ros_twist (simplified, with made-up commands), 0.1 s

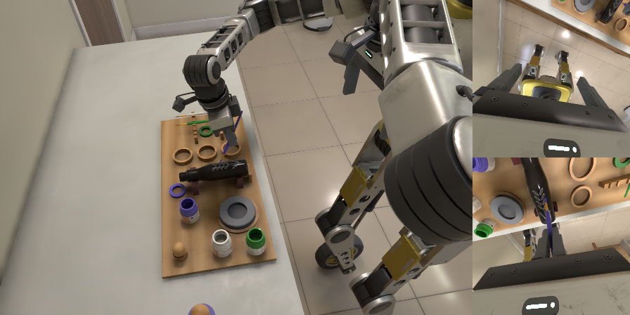R 399 -191 155, -23 3 -97, -15 -99 0, 7. L 214 29 371, 0 0 -100, 0 -100 0, 110. Base. Camera 535 413 763, -16 -66 -74, -96 29 -5

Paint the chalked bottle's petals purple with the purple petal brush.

right_twist: {linear: {x: 0.010, y: 0.040, z: 0.015}, angular: {x: 0.00, y: 0.00, z: 0.00}}
right_gripper: {position: 0.000}
left_twist: {linear: {x: 0.000, y: 0.000, z: 0.000}, angular: {x: 0.00, y: 0.00, z: 0.00}}
left_gripper: {position: 0.110}
cmd_vel: {linear: {x: 0.000, y: 0.000}, angular: {z: 0.00}}
